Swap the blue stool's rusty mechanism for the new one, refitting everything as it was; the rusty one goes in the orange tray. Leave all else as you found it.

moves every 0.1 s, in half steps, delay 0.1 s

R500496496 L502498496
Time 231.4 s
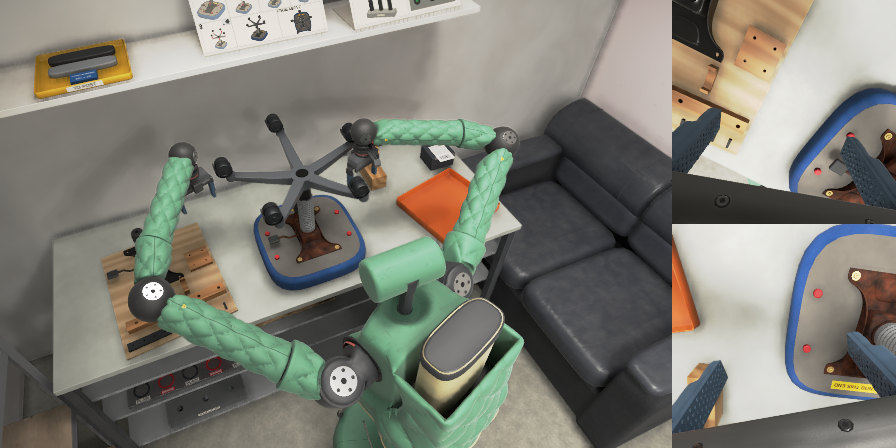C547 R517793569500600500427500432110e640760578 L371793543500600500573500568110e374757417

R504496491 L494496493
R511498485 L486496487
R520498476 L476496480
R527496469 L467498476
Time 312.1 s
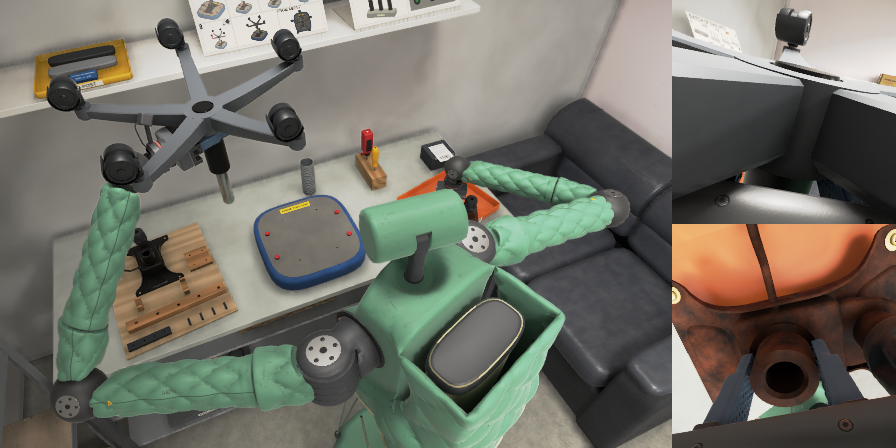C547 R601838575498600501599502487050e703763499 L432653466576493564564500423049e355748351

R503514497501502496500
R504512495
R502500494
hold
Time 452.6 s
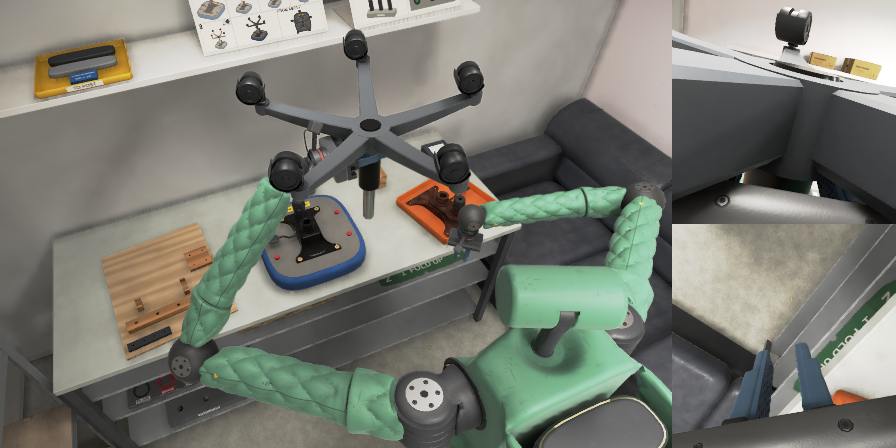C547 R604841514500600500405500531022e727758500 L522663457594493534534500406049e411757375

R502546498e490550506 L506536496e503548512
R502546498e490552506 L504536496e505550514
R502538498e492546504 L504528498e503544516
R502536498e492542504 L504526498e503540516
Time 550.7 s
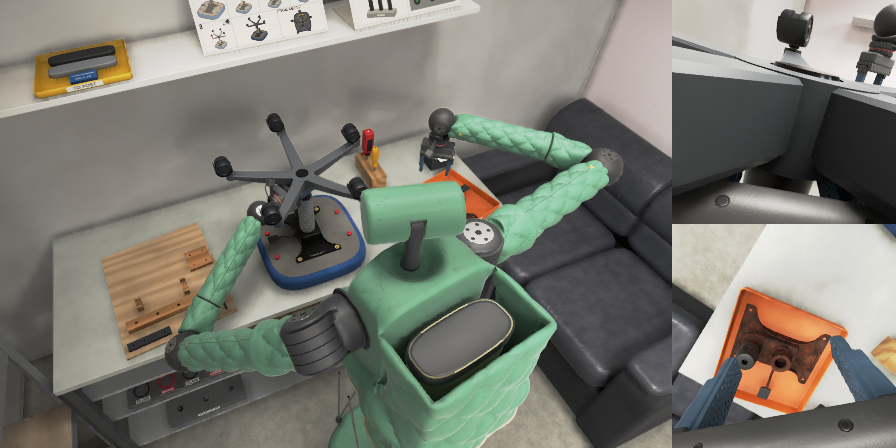C547 R581786572500600500405500530082e696740520 L469784560576493565565500424049e379821413

L500490496e499496506
L501480494e497492508
L501478492e497492510
L503478492e499492510
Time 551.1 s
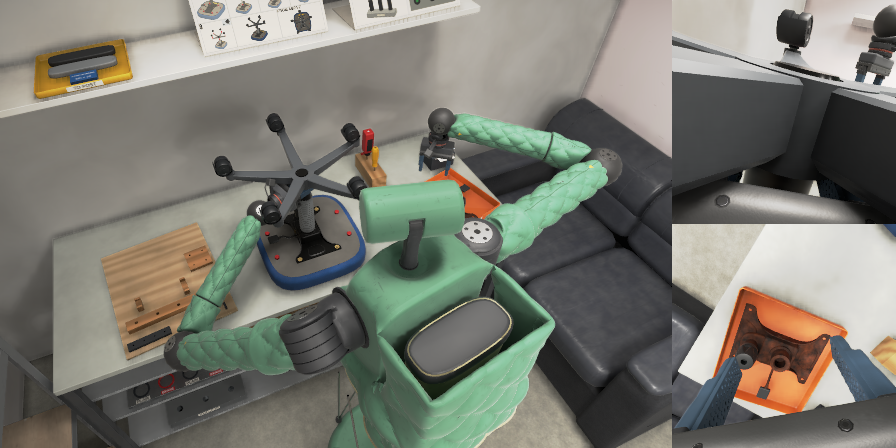C547 R581786572500600500405500530082e696740520 L469784561576493565565499424049e378821413

Le499492510
hold
hold
L500486496
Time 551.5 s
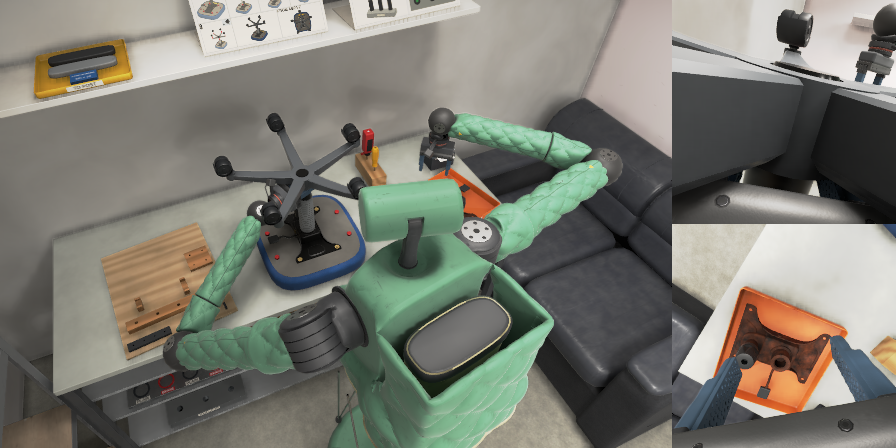C547 R581786572500600500405500530082e696740519 L469784560576493565565500424049e378820413

L500496496
L500504496e511510507
L500514498498500498526e511512505
hold
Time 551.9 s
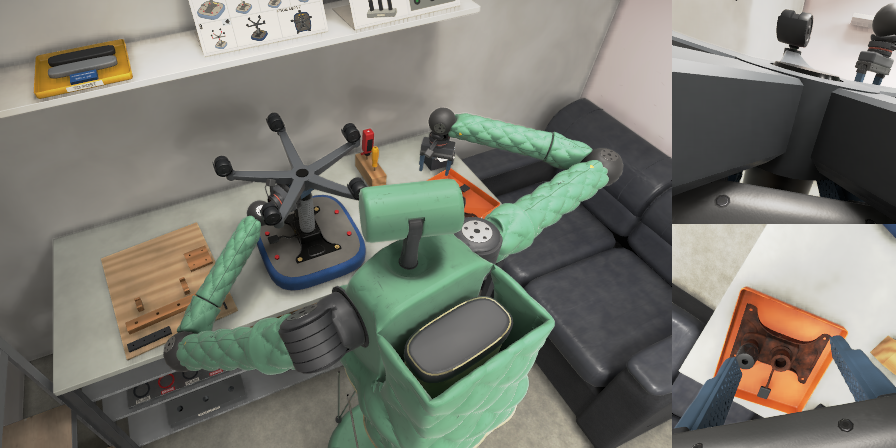C547 R581785572500600500405500530082e696739519 L470783560576493564565501424049e379821413

hold
L498510500
hold
L499502496
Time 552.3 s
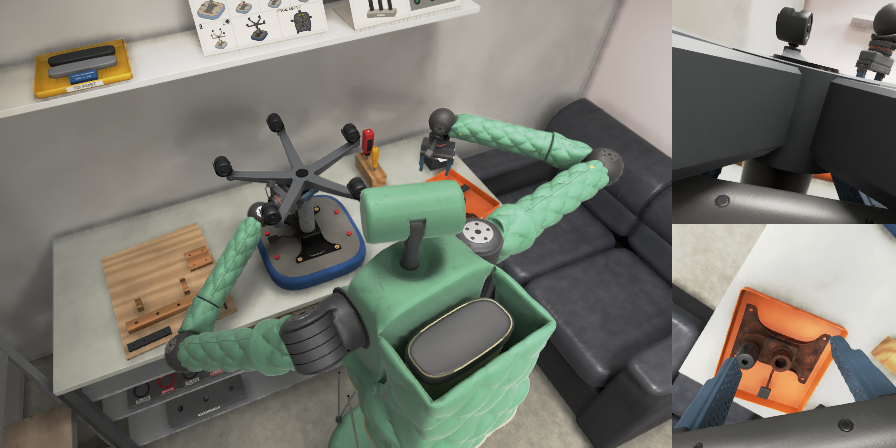C547 R581786572500600500405500530082e696739520 L470785560576493565565500424075e379821413

hold
hold
L499498496
L491504491
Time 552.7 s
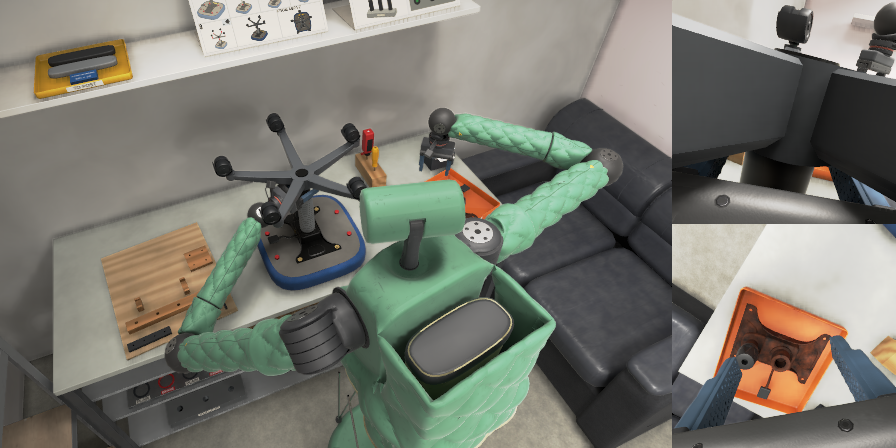C547 R581786572500600500405500530082e696739520 L470785560576493565565499424075e379822412

L478510481500500500504
L462510465
L450506451500500500509
L437502442e490506438
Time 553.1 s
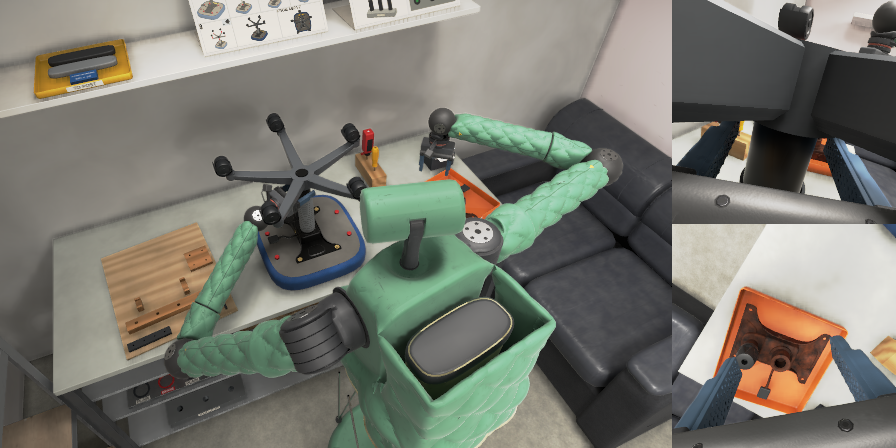C547 R581786572500600500405500530082e696739520 L465788557576493565565499424079e379824407

L429500437502500500504e486502432
L433500441
L444500451
L458500465
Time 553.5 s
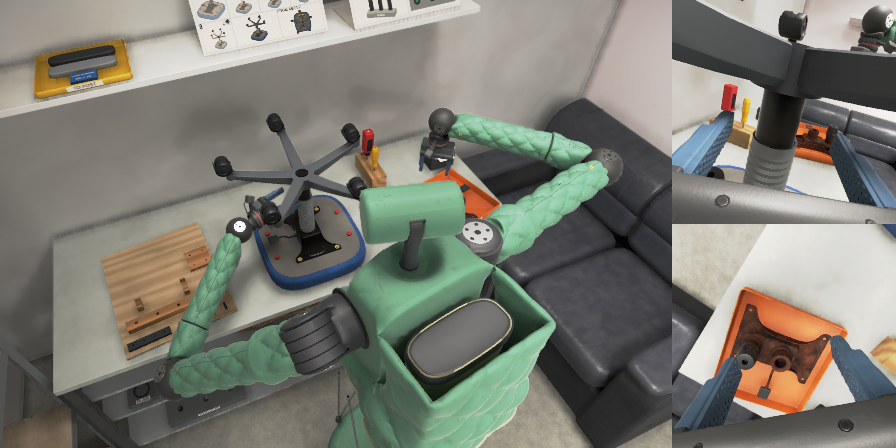C547 R581785572500600500405500530082e696740520 L451788544576493565565500424088e376824391

L473500476
L488498486
hold
hold
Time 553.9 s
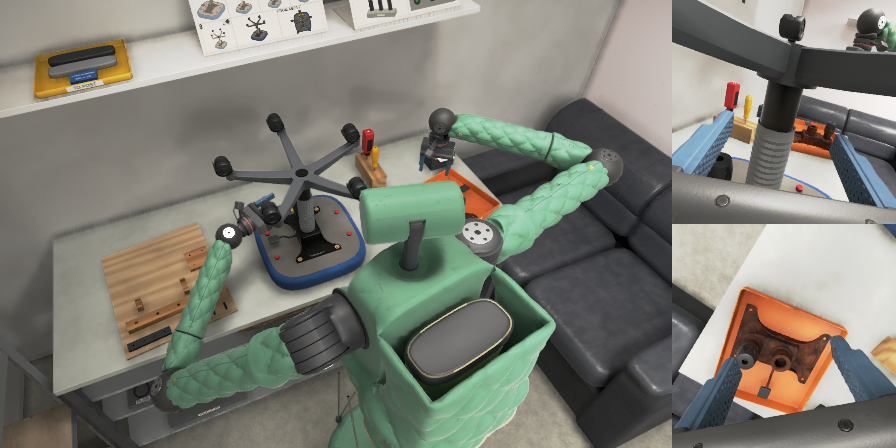C547 R581786572500600500405500530082e696740520 L445789539576493565565500424088e376824384

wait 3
L498498498
L498500498
hold
hold
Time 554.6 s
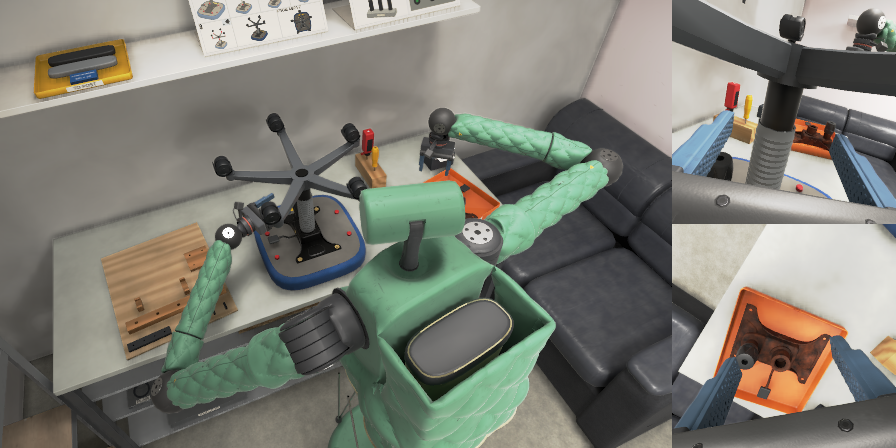C547 R581786572500600500405500530082e696740520 L445789539576493565565500424088e376825384

hold
hold
hold
hold
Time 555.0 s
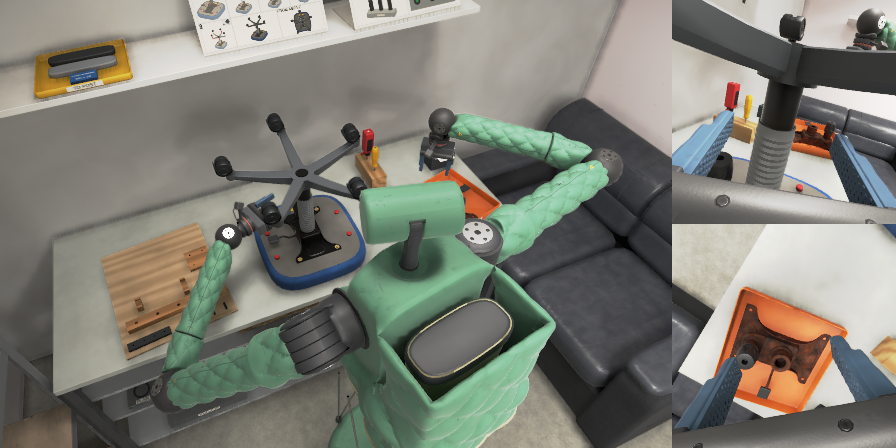C547 R581786572500600500405500530082e696740520 L445789539576493565565500424088e376825384

hold
hold
hold
hold
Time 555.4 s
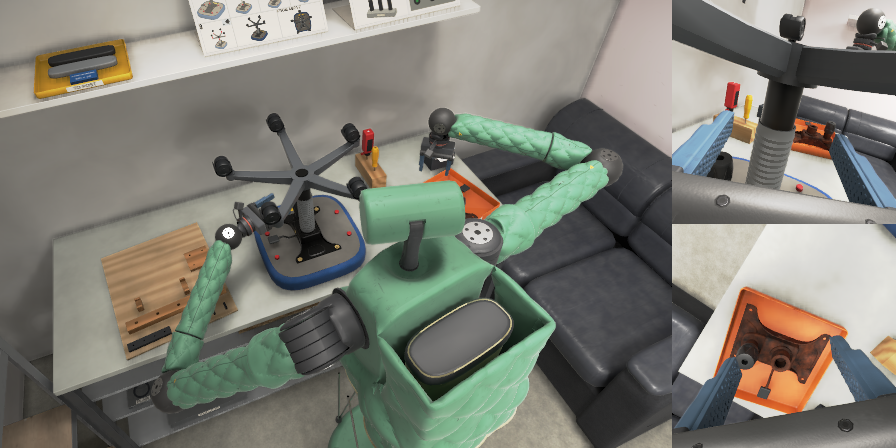C547 R581786572500600500405500530082e696740520 L445789539576493565565500424088e376825384

done
